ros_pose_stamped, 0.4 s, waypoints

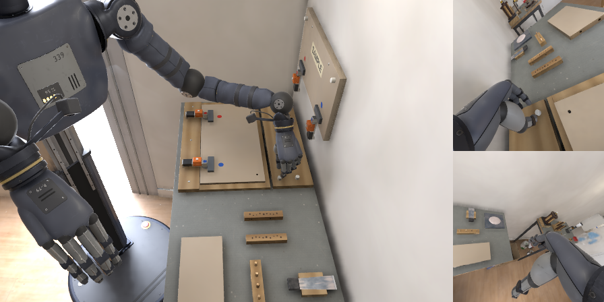R 504 -192 1301, 0 0 -100, 100 0 0, 96, tips 15 -12 123, 21 106 124, 4 106 125, -13 107 122, -28 104 102. L 510 415 921, 0 0 -100, -78 63 0, 12, tips 15 -28 124, 15 -66 126, 7 -43 74, -10 -40 66, -21 -39 59. Base. Camera 847 -263 1783, -44 53 -72, 77 63 -1
right_pose: {position: {x: 0.5043, y: -0.1924, z: 1.3014}, orientation: {x: -0.707, y: -0.707, z: 0.000, w: 0.000}}
right_gripper: {position: 0.0960}
right_thumb: {thumb_x: 0.0149, thumb_y: -0.0120, thumb_z: 0.1231}
right_index: {index_x: 0.0211, index_y: 0.1056, index_z: 0.1242}
right_middle: {middle_x: 0.0039, middle_y: 0.1063, middle_z: 0.1253}
right_ring: {ring_x: -0.0125, ring_y: 0.1067, ring_z: 0.1216}
right_little: {little_x: -0.0282, little_y: 0.1043, little_z: 0.1022}
left_pose: {position: {x: 0.5103, y: 0.4154, z: 0.9213}, orientation: {x: 0.431, y: -0.903, z: -0.001, w: 0.001}}
left_gripper: {position: 0.0120}
left_thumb: {thumb_x: 0.0148, thumb_y: -0.0276, thumb_z: 0.1245}
left_index: {index_x: 0.0151, index_y: -0.0660, index_z: 0.1256}
left_middle: {middle_x: 0.0066, middle_y: -0.0431, middle_z: 0.0738}
left_ring: {ring_x: -0.0097, ring_y: -0.0403, ring_z: 0.0656}
left_little: {little_x: -0.0214, little_y: -0.0393, little_z: 0.0594}
base: {forward: 0.0000, left: 0.0000, turn_left: 0.000}

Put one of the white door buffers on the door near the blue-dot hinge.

right_pose: {position: {x: 0.5040, y: -0.1923, z: 1.3015}, orientation: {x: -0.708, y: -0.707, z: 0.000, w: 0.000}}
left_pose: {position: {x: 0.5102, y: 0.4155, z: 0.8901}, orientation: {x: 0.434, y: -0.901, z: -0.001, w: 0.002}}
left_gripper: {position: 0.0125}
left_thumb: {thumb_x: 0.0146, thumb_y: -0.0269, thumb_z: 0.1248}
left_index: {index_x: 0.0149, index_y: -0.0661, index_z: 0.1256}
left_middle: {middle_x: 0.0065, middle_y: -0.0431, middle_z: 0.0739}
left_ring: {ring_x: -0.0097, ring_y: -0.0403, ring_z: 0.0657}
left_little: {little_x: -0.0211, little_y: -0.0395, little_z: 0.0593}
base: {forward: -0.0001, left: 0.0000, turn_left: 0.000}
